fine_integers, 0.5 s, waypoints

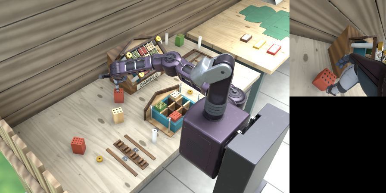R 667 -112 112, 0 0 -100, 69 -73 0, 59, tips 13 4 105, 20 75 106, 6 75 105, -8 34 55, -18 33 50. Base. Camera -237 599 1076, 52 -52 -67, -71 -70 0
66671,-11159,11194,29155,11615,25,5889,1303,356,10481,2021,7504,10561,580,7507,10514,-847,3355,5547,-1793,3257,4996,0,0,0

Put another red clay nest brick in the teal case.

66838,-10949,10241,29153,11613,41,5887,1309,305,10484,2024,7518,10551,576,7587,10510,-854,3369,5503,-1774,3262,4976,6,-5,-1
